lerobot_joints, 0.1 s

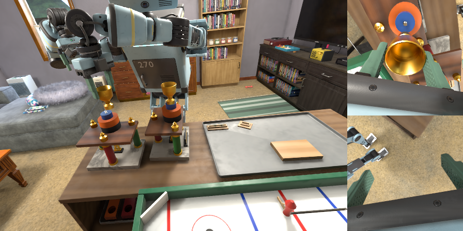R joints 98 61 -36 128 109 -111 8, 362 -266 1140, 12 23 -97, 88 -47 0, 110. L joints 124 -2 -84 50 96 -101 124, 579 -16 1097, 0 0 -100, -94 34 0, 57. Torso joints 440. Base. Camera 1039 363 1301, -82 -25 -52, -23 97 -10
{"right_j1.pos": 98.0, "right_j2.pos": 60.8, "right_j3.pos": -36.3, "right_j4.pos": 128.4, "right_j5.pos": 109.2, "right_j6.pos": -111.1, "right_j7.pos": 7.9, "right_grip.pos": 100, "left_j1.pos": 124.3, "left_j2.pos": -2.3, "left_j3.pos": -84.5, "left_j4.pos": 50.4, "left_j5.pos": 95.8, "left_j6.pos": -101.3, "left_j7.pos": 123.7, "left_grip.pos": 51, "t1.pos": 439.5, "forward.pos": 0.0, "left.pos": 0.0, "turn_left.pos": 0.0}

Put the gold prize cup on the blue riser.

{"right_j1.pos": 98.0, "right_j2.pos": 60.8, "right_j3.pos": -36.3, "right_j4.pos": 128.4, "right_j5.pos": 109.2, "right_j6.pos": -111.0, "right_j7.pos": 8.0, "right_grip.pos": 100, "left_j1.pos": 124.4, "left_j2.pos": -6.6, "left_j3.pos": -84.2, "left_j4.pos": 45.9, "left_j5.pos": 95.3, "left_j6.pos": -101.3, "left_j7.pos": 128.0, "left_grip.pos": 48, "t1.pos": 439.6, "forward.pos": 0.0, "left.pos": -0.1, "turn_left.pos": 0.0}
